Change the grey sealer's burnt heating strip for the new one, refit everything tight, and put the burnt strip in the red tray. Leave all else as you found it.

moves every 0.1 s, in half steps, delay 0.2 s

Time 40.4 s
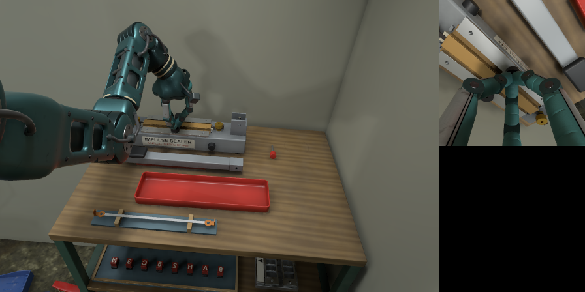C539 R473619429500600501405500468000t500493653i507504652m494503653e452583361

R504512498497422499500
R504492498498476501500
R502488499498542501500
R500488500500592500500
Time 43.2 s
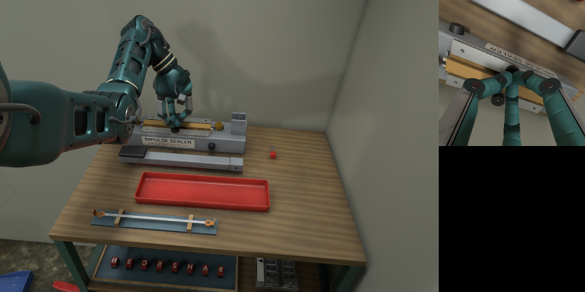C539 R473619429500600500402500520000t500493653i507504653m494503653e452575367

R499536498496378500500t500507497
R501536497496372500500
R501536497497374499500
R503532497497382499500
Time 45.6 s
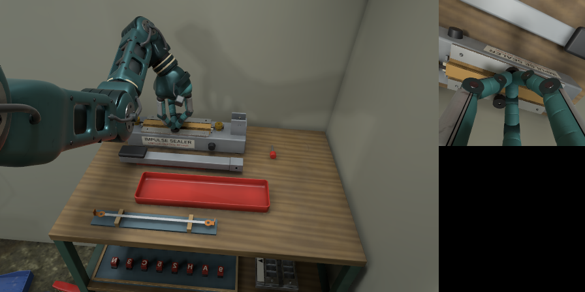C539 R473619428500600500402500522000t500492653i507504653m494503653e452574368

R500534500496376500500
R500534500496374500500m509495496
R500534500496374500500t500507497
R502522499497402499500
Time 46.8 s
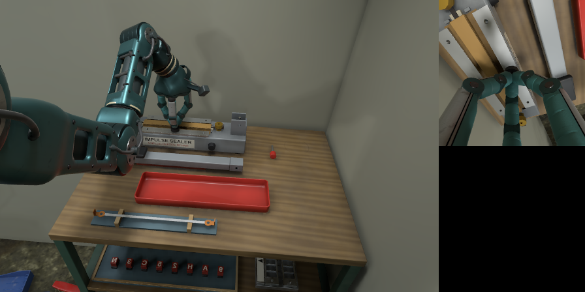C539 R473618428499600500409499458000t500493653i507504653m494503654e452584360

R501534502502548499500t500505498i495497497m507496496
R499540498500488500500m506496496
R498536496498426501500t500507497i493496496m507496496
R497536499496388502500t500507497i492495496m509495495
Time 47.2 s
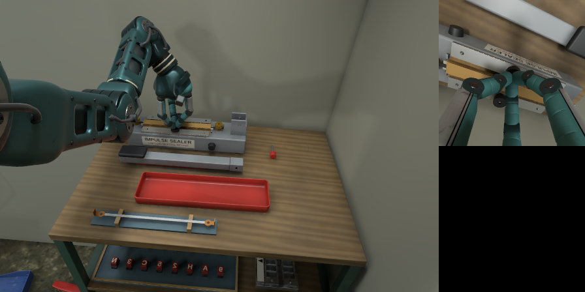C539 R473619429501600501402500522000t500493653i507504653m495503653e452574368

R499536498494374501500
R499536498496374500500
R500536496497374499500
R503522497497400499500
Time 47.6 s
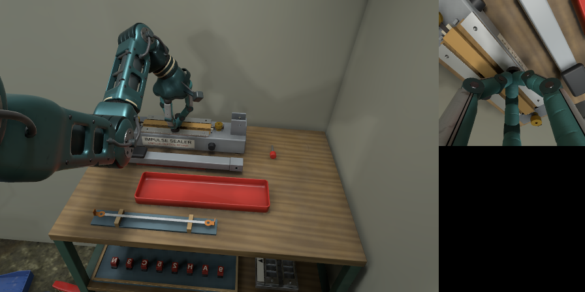C539 R473619429500600501409500458000t500493653i507504652m494503653e452584359

R503500497497446499500
R504490498498508501500
R502488499500570500500
R497490499500608500500
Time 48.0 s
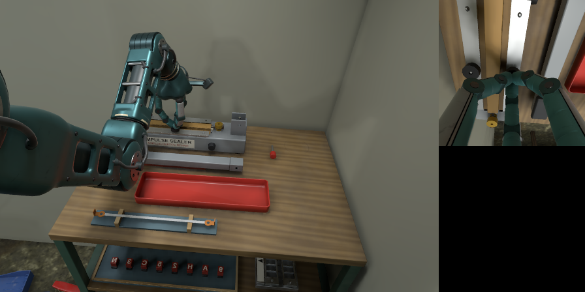C539 R473619428500600500454500411000t500493653i507504653m494504653e456589354

R496496500500620500500
R499498503502622499500
R502500504502624499500
R502512504499596498500
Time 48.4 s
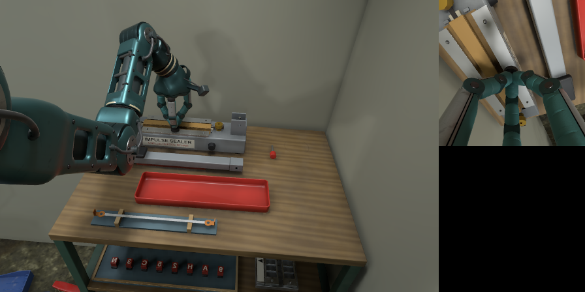C539 R472618428499600499409499458000t500493653i507504653m494504653e452584360

R501534502499548498500t500505497i495497497m507496496
R500538500500488500500
R499536498499428503500t500506497i494496496m508495496
R499536498496388502500t500507497i492496496m509495495
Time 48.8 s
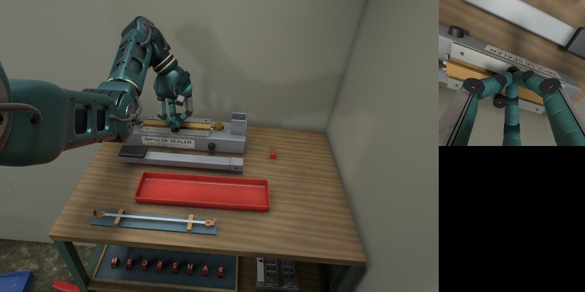C539 R473619429501600500402500522000t500493653i507504653m494503653e452574368

R499536498496374500500
R499536498497374499500
R501536497497372499500
R501522497497400499500
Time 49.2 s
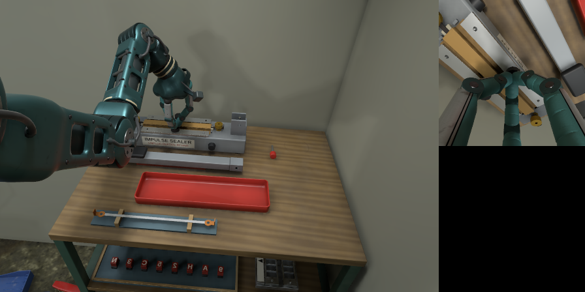C539 R473619429500600501409500459000t500493652i507504652m494503652e452584360

R503500497497448499500
R502488499498510501500
R502488499500570500500
R499492498500606500500m510494495
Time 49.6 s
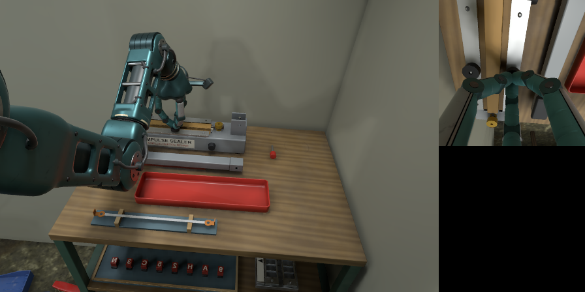C539 R473619428500600500454500411000t500493653i507504652m494504653e456589354

R497496499500620500500
R499498503502624499500
R500500504502624499500
R502512504500596500500
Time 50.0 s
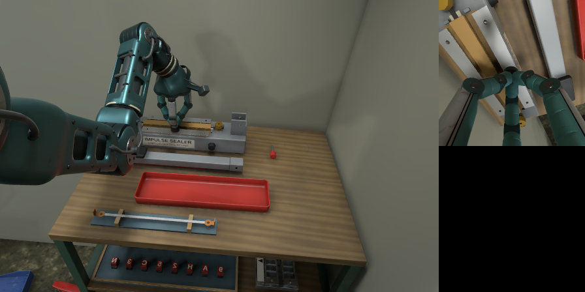C539 R473618428499600499410499457000t500493653i507504653m494503653e452584360

R501532502499550498500t500505498i495497498m507496497
R500538500499488498500
R499536498500426500500t500507497i493496496m508495496
R499536498496388502500i492495496m509495495
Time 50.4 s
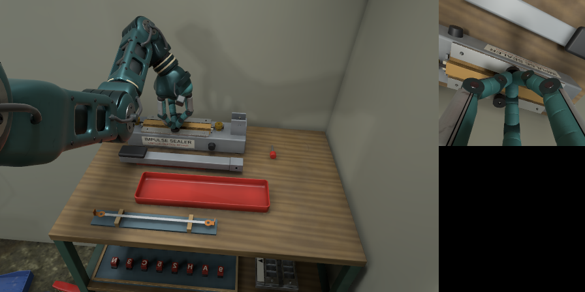C539 R473619429500600500402500522000t500493653i507504653m495503653e452574368

R499536498496376500500
R499536498496374500500
R501536497496372500500t500507497
R501524497497400499500
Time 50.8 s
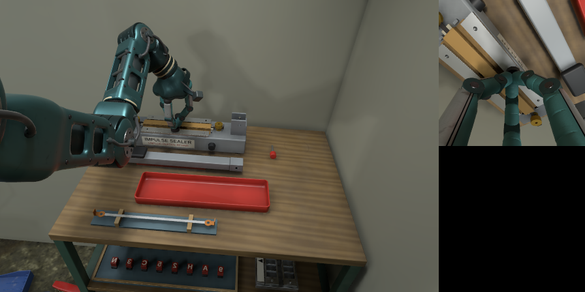C539 R473619429500600501409501459000t500493653i507504653m494503653e452584359

R503500497498448501500
R504490498498508501500
R502490499500570500500
R497492499500608500500
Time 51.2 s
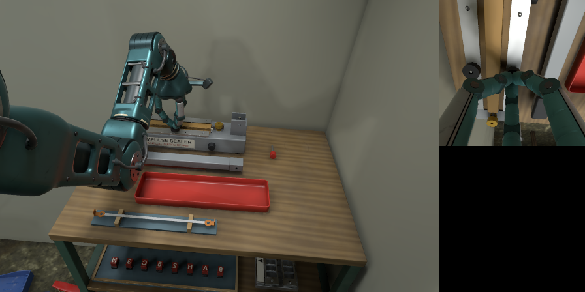C539 R472619428500600500454500411000t500493653i507504653m494503653e456589354

R497494499502622499500
R499498503502622499500
R500500504500624500500
R502512504499598498500
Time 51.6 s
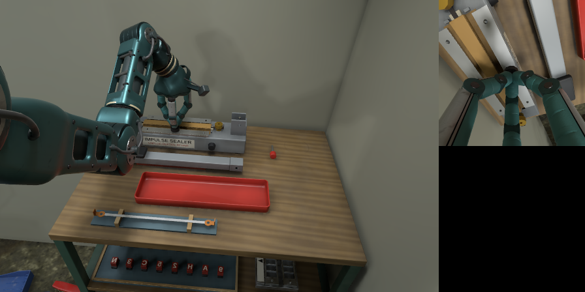C539 R473617428499600500410499457000t500493653i507504653m494504653e452584360

R503534501499548498500
R499540498500486500500t500505498i495497497m507496497
R497536499499426503500t500506497i494496496m508495496
R498536501496388502500t500507496i493496495m510495495
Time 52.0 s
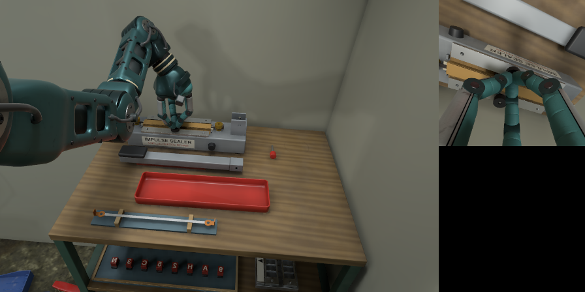C539 R473619429500600500403500522000t500493653i507504653m494503653e452574368

R499536498496376500500
R499536498497374499500t500507497
R501536497497374499500
R503522497497400499500
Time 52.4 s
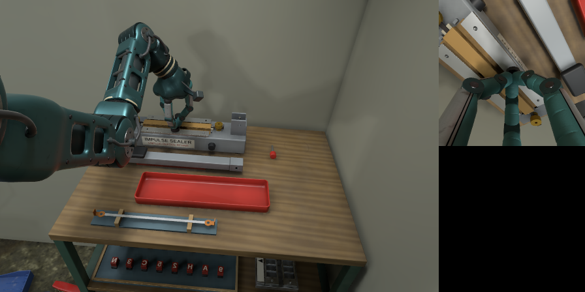C539 R473619429500600501409500458000t500493652i507504652m494503653e452584360

R503500497497446499500
R502490499498510501500
R502490499500570500500
R499492498500608500500
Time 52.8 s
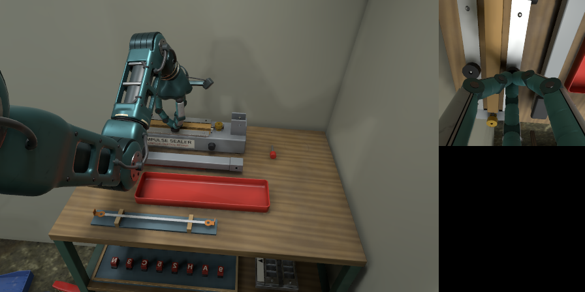C539 R473619428500600500454500411000t500493653i507504652m494503653e456589354

R497494499502620499500
R499498503502622499500
R500500504500622500500
R502500504499596498500
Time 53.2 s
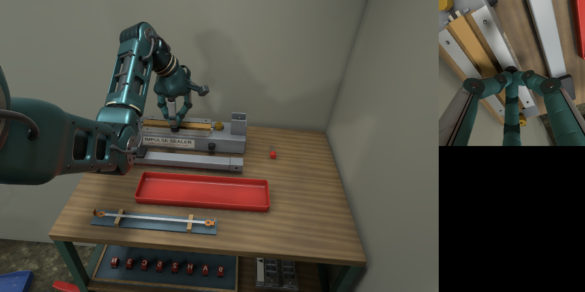C539 R473617428499600500409499458000t500493653i507504652m494503653e452584360

R503498501499550498500t500505498i495497498m507496497
hold
Rt500505497m506496496
Rt500505497
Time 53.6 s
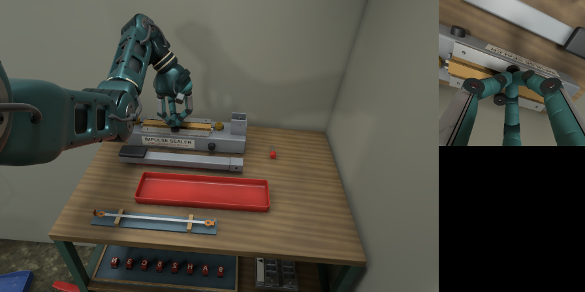C539 R473617429500600500402500522000t500493653i507504652m494504654e452574368

R499514503
R498536501500498500500
R500540500500472500500
R499536498498424501500t500506497i493496496m507496496
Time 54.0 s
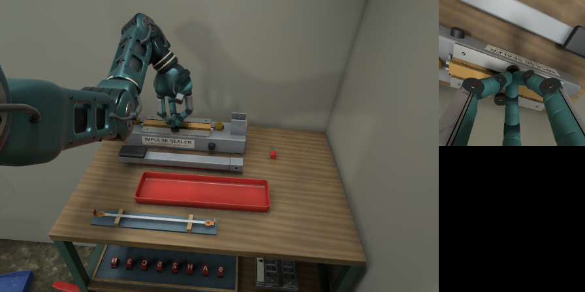C539 R473618429500600500403500522000t500492653i507504653m494504653e452574368

R499536498496390502500t500507497i492496496m509495496
R499536498496376500500
R499536498497374499500
R501536497497374499500t500507497
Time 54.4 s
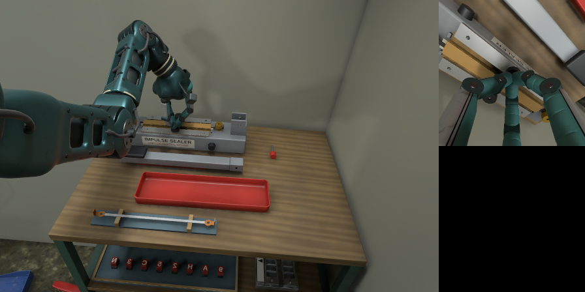C539 R473619429500600501402500478000t500493652i507504652m494503652e452581362

R503522497497402499500
R504500498496450500500
R504490498496510500500m509495495
R502490499498570501500
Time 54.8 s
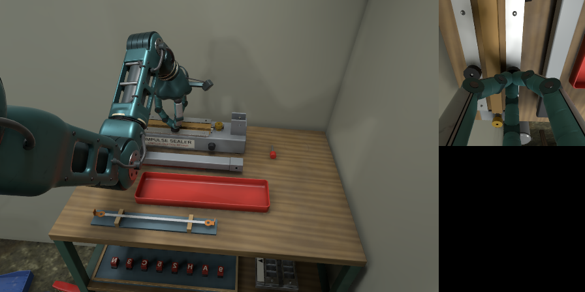C539 R472619429500600502450501413000t500493653i507504652m494503653e455589354

R498492496502608499500
R497494499502622499500
R499498503500624500500
R500500504500624500500
